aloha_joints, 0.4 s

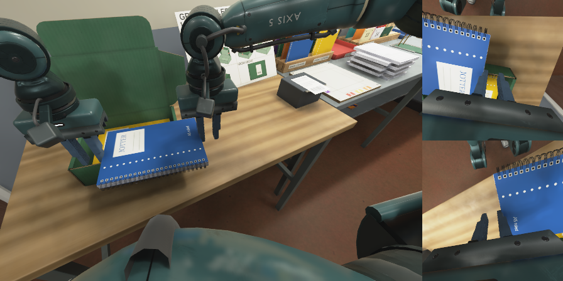R joints 119 28 -109 109 -67 79 -106, 396 -86 109, -2 -3 -100, 1 100 -3, 21. L joints 124 42 -117 116 112 -79 66, 391 164 107, -1 1 -100, 0 100 1, 22. Torso joints 268. Base. Head -14 46. Camera 107 -19 396, 67 -17 -72, -24 -97 0
[2.166, 0.731, -2.033, 2.021, 1.956, -1.374, 1.150, 0.20, 2.074, 0.494, -1.911, 1.903, -1.167, 1.386, -1.846, 0.19, 0.268, 0.000, 0.000, 0.000, -0.245, 0.806]

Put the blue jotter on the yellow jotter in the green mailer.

[2.164, 0.726, -2.026, 2.017, 1.966, -1.366, 1.148, 0.22, 2.073, 0.496, -1.904, 1.905, -1.164, 1.374, -1.846, 0.21, 0.268, -0.016, 0.037, 0.029, -0.243, 0.803]
